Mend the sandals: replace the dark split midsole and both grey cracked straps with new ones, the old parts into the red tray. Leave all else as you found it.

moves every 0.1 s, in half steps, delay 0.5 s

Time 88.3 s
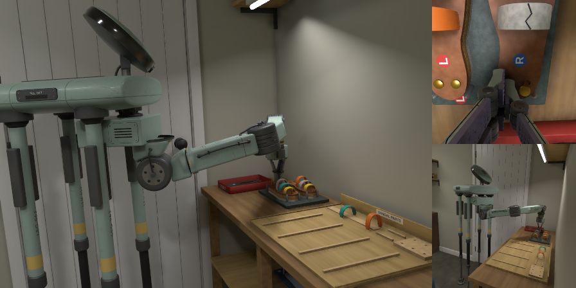C509 R562605630501600500404501471000e537548543

R488452497499498502500
R483460495500498500500
R479488494
R487510494
R499512498
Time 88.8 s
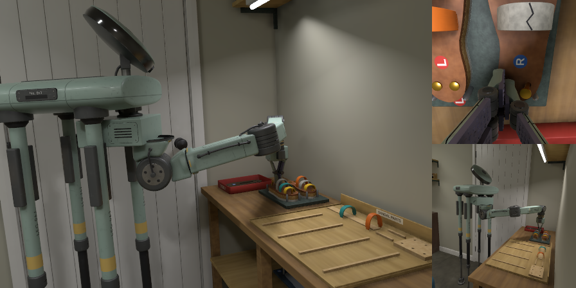C509 R561605630500600500404500471000e536548543

R500508500
R496502501
R494500498
R494502498
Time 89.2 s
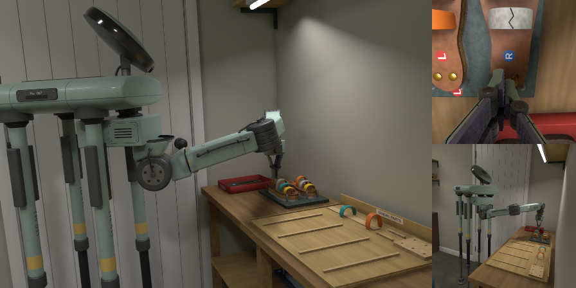C509 R558600629500600500404500470000e536545541

R494502498
R496504499
R498508499
R498512499
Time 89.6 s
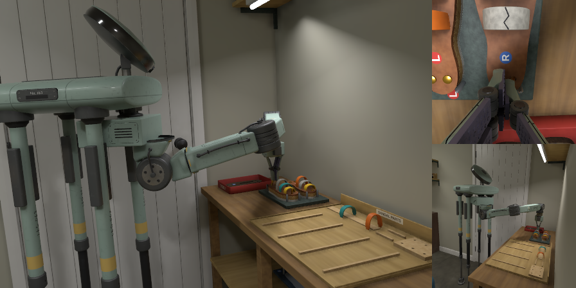C509 R557601629500600500404500471000e536545541

R500516500
R502516501
R500516500
R500518500
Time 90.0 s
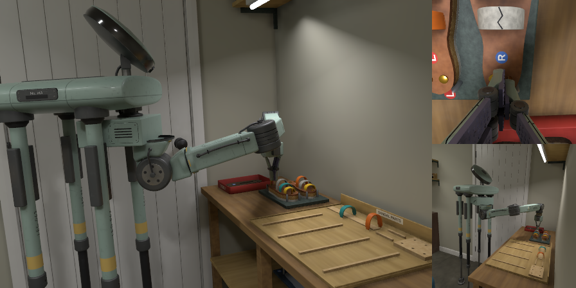C509 R556601628500600500404500471000e536545540

R500520500
R500524500
R498528499
R498524499
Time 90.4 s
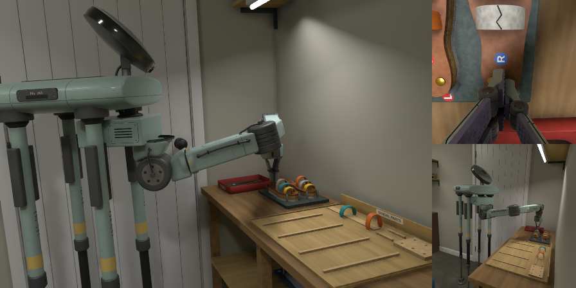C509 R556603628500600500404500471000e536546540

R498518501
hold
hold
R503472497
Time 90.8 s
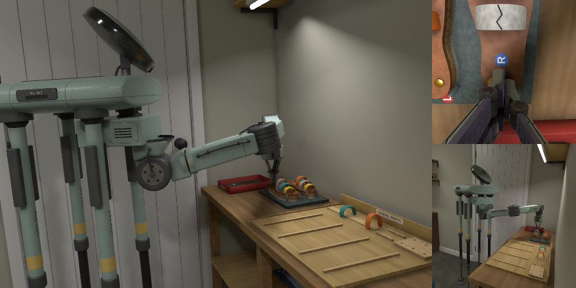C509 R556605628501600500404501471000e537547540

R508430486
R518420455
R527442424
R532474405
R531494401e496506416
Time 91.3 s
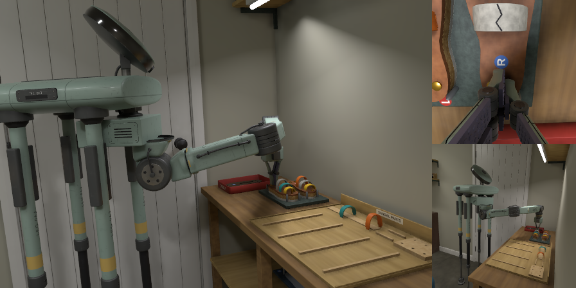C509 R556605628500600500404500471000e536547540

R532504395
R530514396
R529526398
R524534409
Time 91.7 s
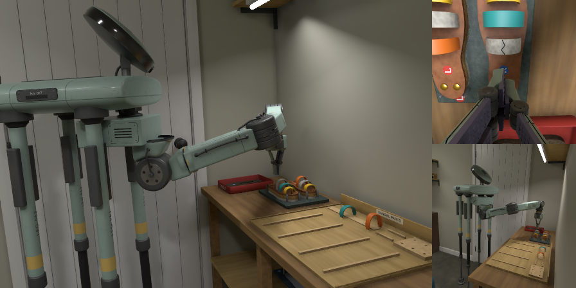C509 R561591617501600500404501471000e535541528

R513526443
R505510483
hold
hold
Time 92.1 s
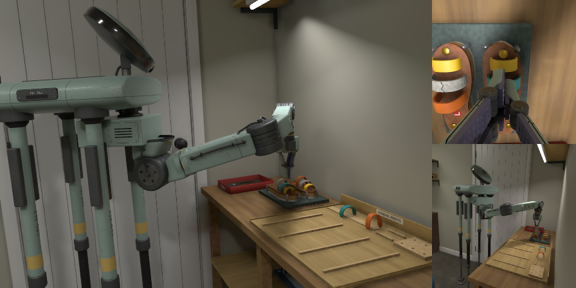C509 R567593594501600500404501471000e532544509

R492506514
R486514527
R490516522498498499500
R496514507
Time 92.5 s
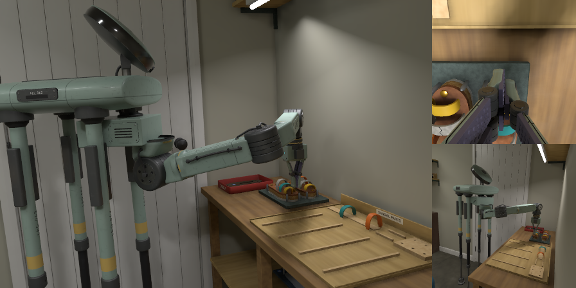C509 R570597584500600500404500471000e531546503

R500510500
R500506500
R500508500
R500512500
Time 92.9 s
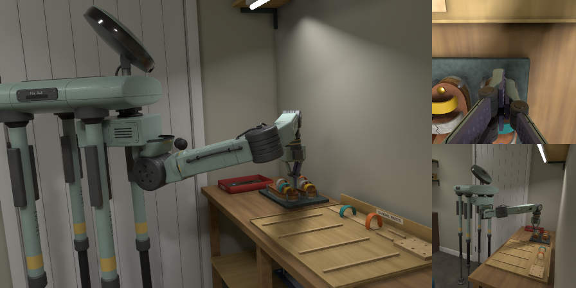C509 R568599588500600500404500470000e532546506

R501516498
R501518498
R500516500
R500516500
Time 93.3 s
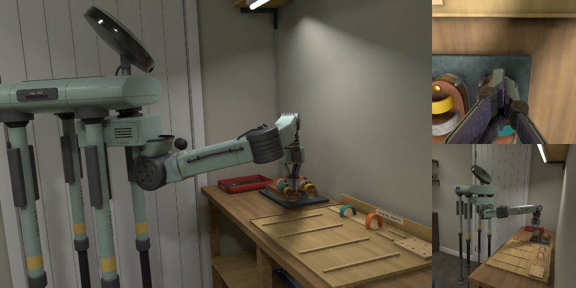C509 R568601588501600499405500470000e532547506

R501520498
R502524499
R502528499
R502530499
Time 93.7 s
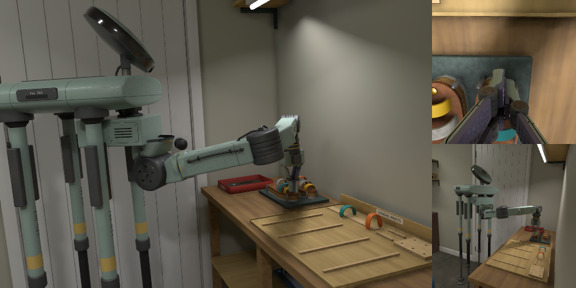C509 R568603588501600500405500470000e532548505

R502520501
hold
hold
R502476501
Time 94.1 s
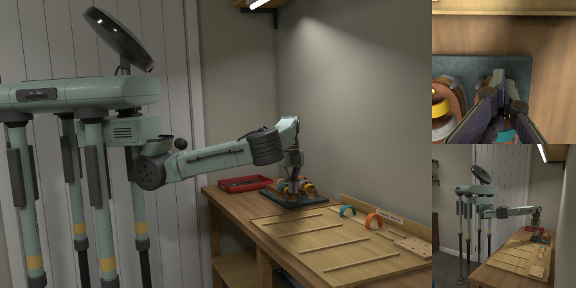C509 R568604588501600500405501470000e532549505

R501438504499500502540
R495422526500500500540
R487438548500500500540
R483466572498500499540
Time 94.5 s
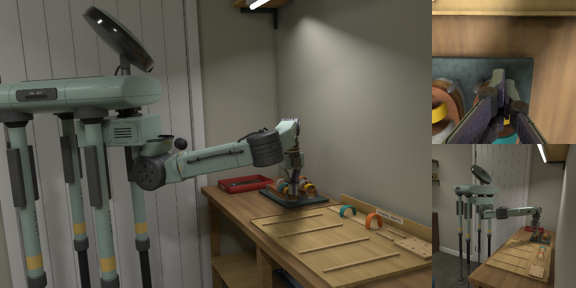C509 R568605588501600500405501470000e532549505

R479492586498502499540
R478502589500500500540
R479502586502500501532
R488502553
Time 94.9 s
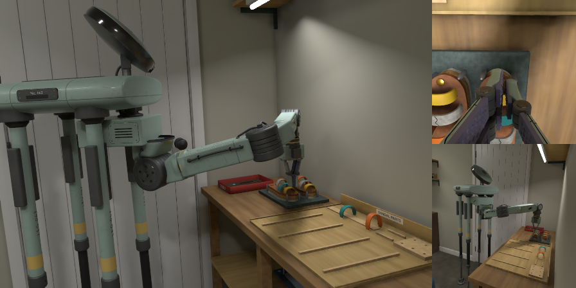C509 R567594591500600500405500470010e532543510

hold
R500500500
hold
R501506498
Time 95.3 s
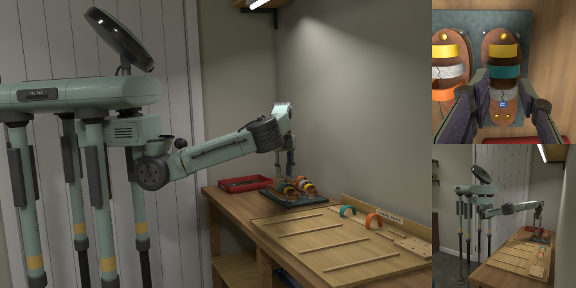C509 R563591610500600499405500470045e535541527

R503530488
R505552481
R504550485
R500536494
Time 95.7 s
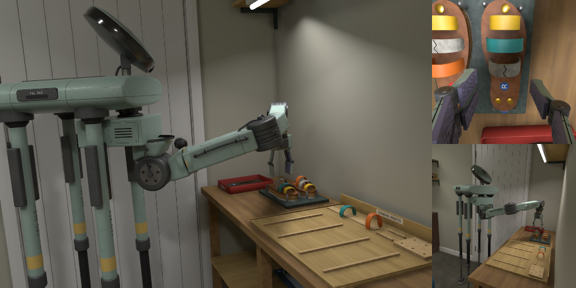C509 R562591614500600500405500470063e535541528

R499530498
R500526500
R500518500
hold
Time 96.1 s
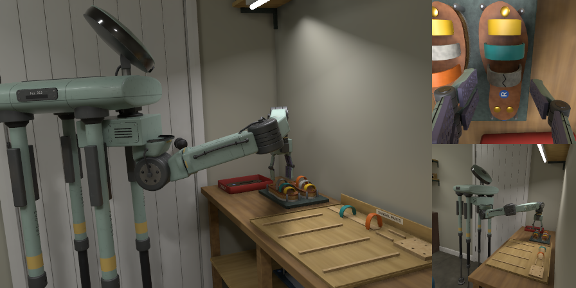C509 R562599611500600500405500470063e536545525

hold
R500500500501500498472
hold
hold
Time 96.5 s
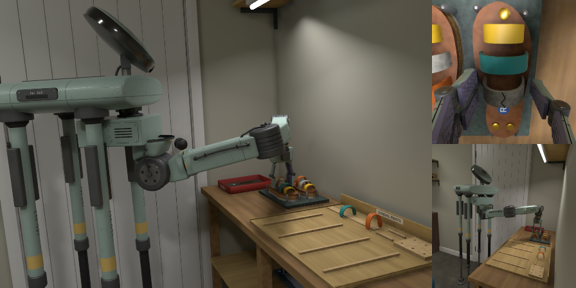C509 R562605611500600500405500470063e536548525

hold
hold
hold
hold
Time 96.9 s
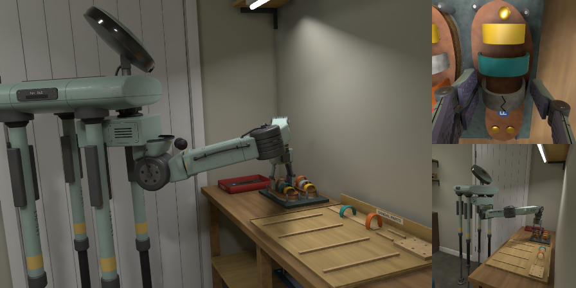C509 R562605611500600500405501470059e536548524

hold
hold
hold
R500504500496500499500
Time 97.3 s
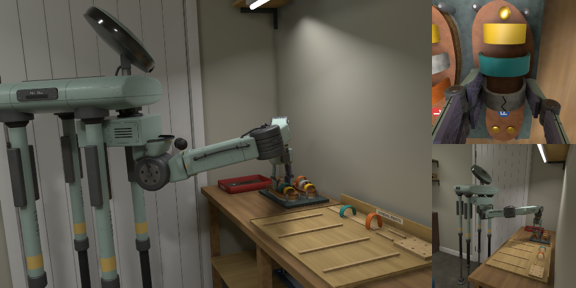C509 R562605611501600500405501470049e536548524

R499508502490500497500
R499510502486500496500
R499510502483500495500
R499510504481500495500
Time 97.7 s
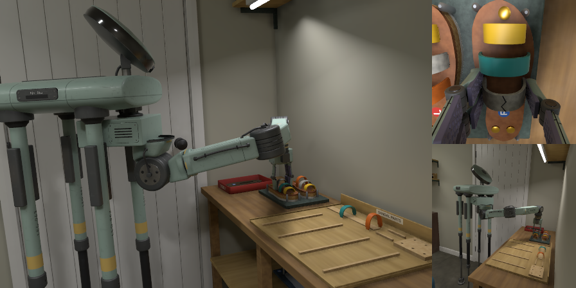C509 R562605611501600500405501470048e536548524

R499510504481500495500
hold
R499510502494500498500
hold
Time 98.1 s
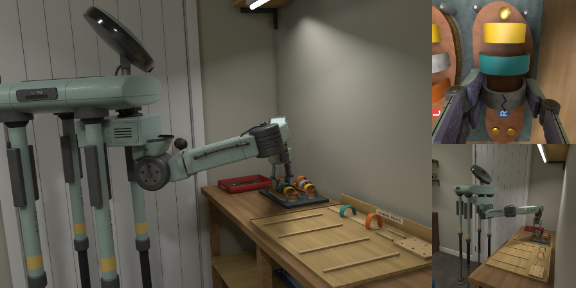C509 R562605611503600494405501470049e536546529

R500510500
R500508500502500501500
R500504500508498502500
R501498498514498504500
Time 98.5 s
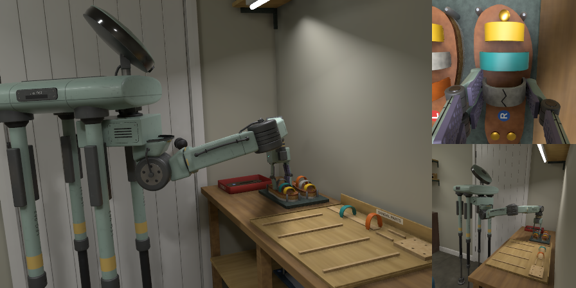C509 R562605612505599484405500470048e536544534

R501492498509500505500
R500480500505500503500
R500450500510500503500
R497424505515500504500
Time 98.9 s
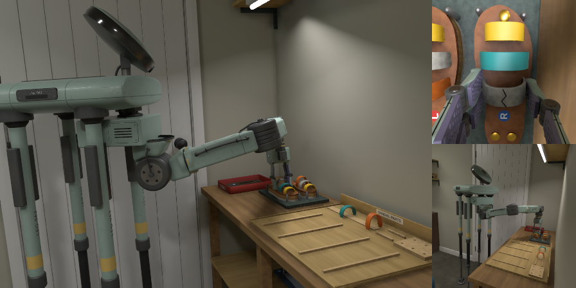C509 R562605612505599485405500470048e536544533

R479436532
R460466564500498500500
R450492586494496498500
R447502589492496498500
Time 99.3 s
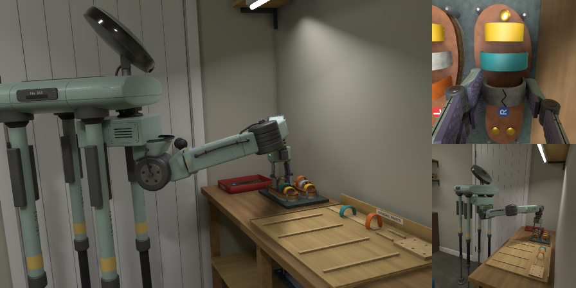C509 R562602612503600491405500470048e536543529

R448510585493496496500
R449516588493496496500
R453524589495498497500
R457534590496498499500
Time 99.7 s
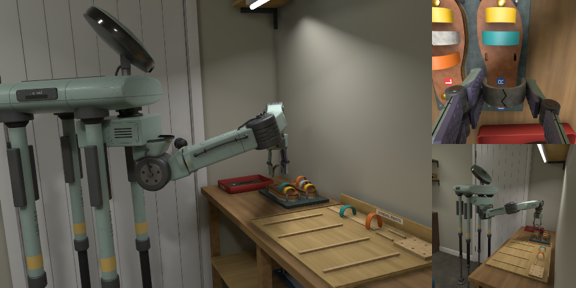C509 R556591621501600496405500469048e535539538

R465542586
R468544580
R483530549
hold
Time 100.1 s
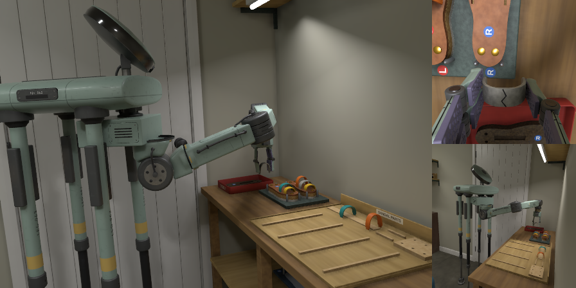C509 R545593640504599490406500466048e531540559

hold
R501500498
R500504500
R503520497498500499500
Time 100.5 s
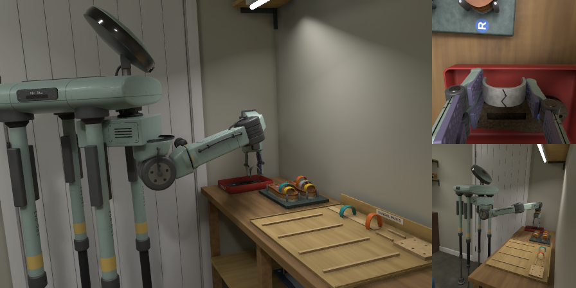C509 R538602658504599488406499465048e526545575

R506538491496500499500
R504550493
R501546498
R500532500
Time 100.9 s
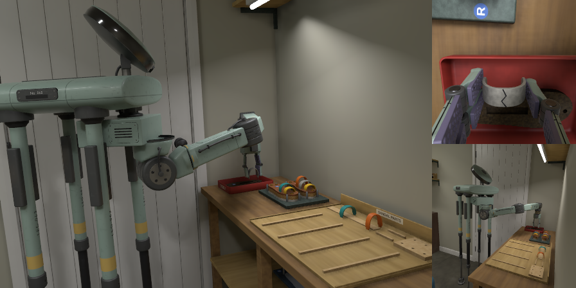C509 R538602658504599489406500465048e526546575

R500516500500500500512
R500508500
hold
hold
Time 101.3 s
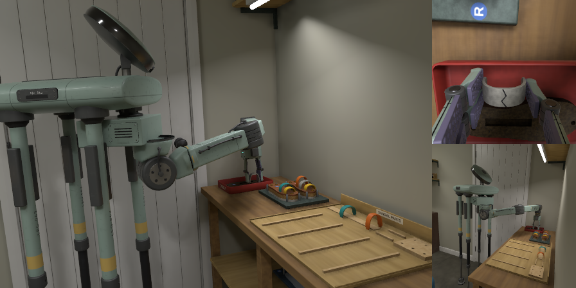C509 R538611657504599487406500465048e528550575

hold
hold
hold
hold
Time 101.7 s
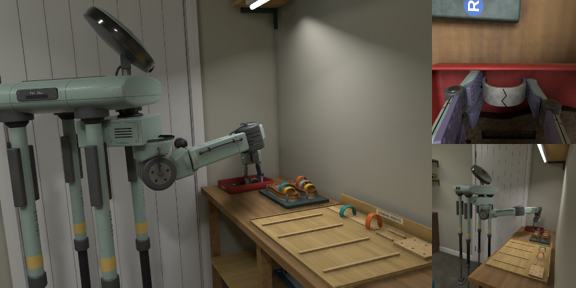C509 R538614657504599487406500466056e528551575

R499454502514500504500
R501410498527500509500
R509396482528500510500
R521414462525500509500
R537446438515502506500
